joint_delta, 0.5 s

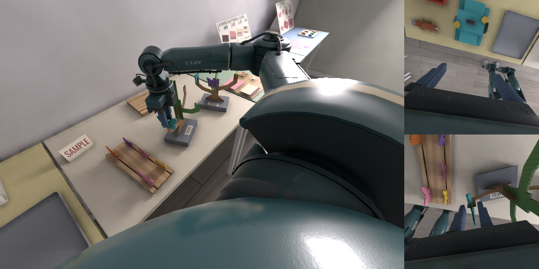R joints 86 61 -90 102 -92 89 16, 453 -316 169, -2 -1 -100, 41 -91 1, 27. L joints -1 118 11 93 119 -97 8, 368 475 393, 0 0 -100, 0 -100 0, 110. Torso joints 429. Base. Head -51 47. Camera 80 -62 556, 43 -53 -73, -77 -63 0

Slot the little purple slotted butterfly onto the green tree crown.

R521489514491516530506502 L499500500500500500500500 B500500500 E500500
